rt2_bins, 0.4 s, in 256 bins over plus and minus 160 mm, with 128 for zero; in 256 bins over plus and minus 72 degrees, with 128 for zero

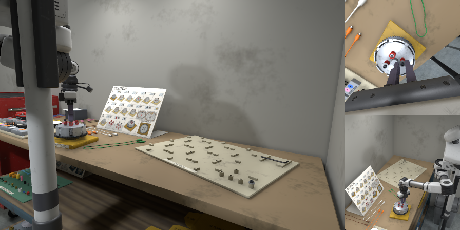R 520 244 125, 0 -1 -100, -61 -79 1, 16. Base. Camera -174 -592 299, 90 42 -14, 43 -90 4

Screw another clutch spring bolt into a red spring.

0 128 128 128 128 128 128 255 128 128 128
